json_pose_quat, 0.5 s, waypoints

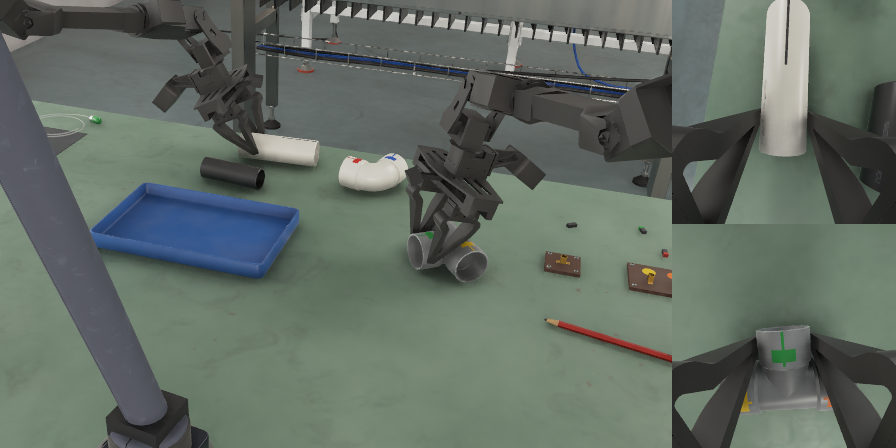R 453 -92 879, -18 18 -97, 74 68 0, 44. L 633 244 876, 13 -45 -88, -98 -19 -4, 40. Camera -373 -291 1376, 81 32 -49, 39 -92 5
{"right": {"position": [0.453, -0.092, 0.879], "rotation": [0.118, -0.399, -0.908, -0.050], "gripper": 0.044}, "left": {"position": [0.633, 0.244, 0.876], "rotation": [0.139, 0.746, -0.620, 0.199], "gripper": 0.040}}

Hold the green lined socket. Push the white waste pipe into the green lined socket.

{"right": {"rotation": [0.118, -0.401, -0.907, -0.050], "gripper": 0.034}, "left": {"position": [0.635, 0.243, 0.876], "rotation": [0.136, 0.746, -0.619, 0.203], "gripper": 0.029}}
